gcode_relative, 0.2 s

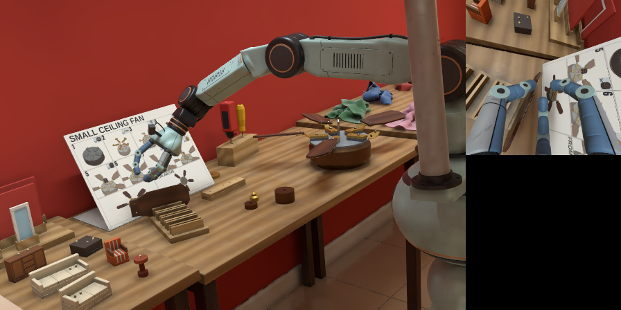R 744 264 139, 25 66 -71, 93 -36 -1, 28, tips 0 -22 147, 19 11 146, -19 11 146. Base. Camera -493 1152 617, 68 -68 -29, -73 -68 -11

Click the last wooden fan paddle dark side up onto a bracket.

G91 G1 X-0.5 Y-1.4 Z-6.7 A0.0 B0.0 C0.0 S27.7
